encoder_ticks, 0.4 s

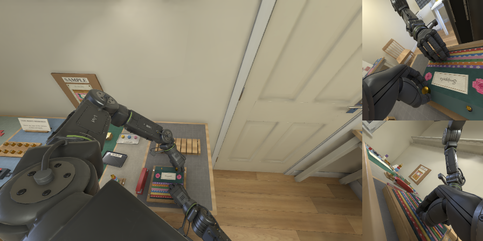R joints 11 9 -75 77 -23 7 35, 271 205 39, 17 62 -76, 20 73 65, 0, tips 7 35 101, 17 36 103, 4 43 106, -11 40 102, -23 40 92. L joints 72 54 -125 90 -45 32 77, 376 235 50, 0 1 -100, 16 99 1, 15, tips 13 -25 104, 20 -53 105, 5 -52 105, -8 -36 47, -18 -35 43. Torso joints 869. Base. Head 33 46. Camera 120 45 740, 58 38 -72, 54 -84 0
2172,2150,1196,2927,1786,2126,2449,0,7,35,101,17,36,103,4,43,106,-11,40,102,-23,40,92,2871,2663,622,3077,1538,2416,2925,15,13,-25,104,20,-53,105,5,-52,105,-8,-36,47,-18,-35,43,869,0,0,2048,2421,2571

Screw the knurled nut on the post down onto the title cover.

2174,2151,1194,2928,1788,2124,2452,0,7,34,101,17,36,103,4,40,104,-11,40,102,-23,39,92,2927,2702,451,3307,1822,1750,3219,8,14,-23,104,19,-55,105,5,-54,105,-9,-36,47,-18,-34,43,867,0,0,2048,2421,2571
